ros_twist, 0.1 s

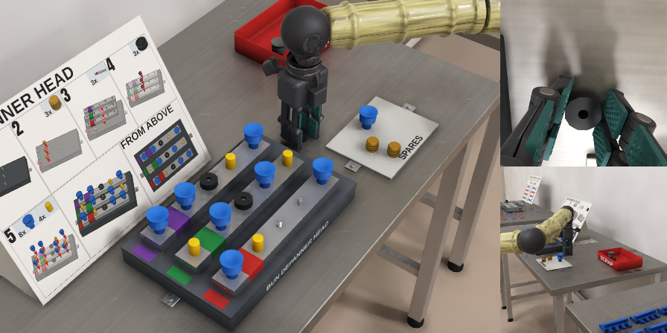R 673 -427 872, -1 0 -100, -48 -88 0, 32. Base. Camera 343 642 1871, 27 -66 -70, -93 -38 0

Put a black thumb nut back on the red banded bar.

twist: {linear: {x: 0.000, y: 0.000, z: 0.000}, angular: {x: 0.00, y: 0.00, z: 0.00}}
gripper: {position: 0.015}
cmd_vel: {linear: {x: 0.000, y: 0.000}, angular: {z: 0.00}}
